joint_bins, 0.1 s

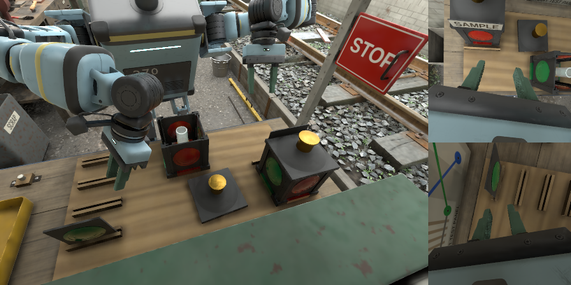R joints 138 17 -108 80 -91 101 126, 592 -171 196, 15 -47 -87, -93 -37 3, 30. L joints 150 68 -98 132 -90 80 53, 449 265 261, 49 -11 -87, -22 -98 0, 55. Torso joints 395. Base. Camera 883 -55 578, -63 25 -73, 34 94 3

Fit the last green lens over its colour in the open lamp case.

125 127 126 113 128 131 128 73 128 128 128 128 128 128 128 127 128 128 128 128
